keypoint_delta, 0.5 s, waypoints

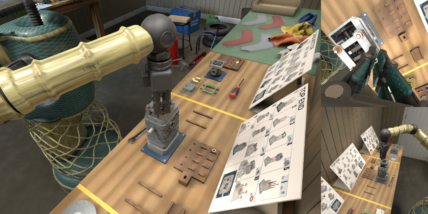R -14 415 467, 0 100 0, 13 0 -99, 7. Base. Camera 655, -3 66 75, 100 4 0

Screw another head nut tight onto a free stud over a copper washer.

R500500500518501491482501510 B500500500
